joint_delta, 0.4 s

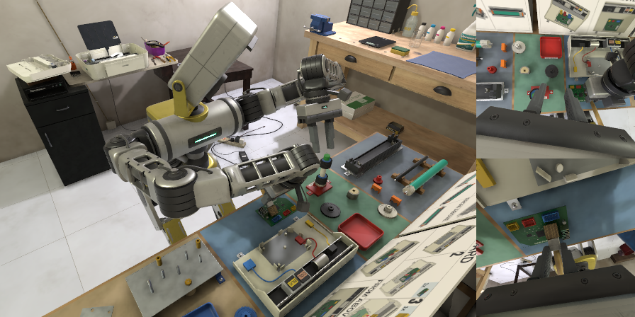R joints 104 1 -94 78 -52 97 80, 337 63 896, -41 -4 -91, -2 -100 5, 21. L joints 123 62 -79 123 -76 96 50, 377 211 1037, 45 -12 -88, -26 -97 0, 36. Torso joints 256. Base. Camera 741 -373 1503, -61 49 -62, 61 79 1

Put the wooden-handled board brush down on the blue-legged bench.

R521546524541516507505479 B500500500
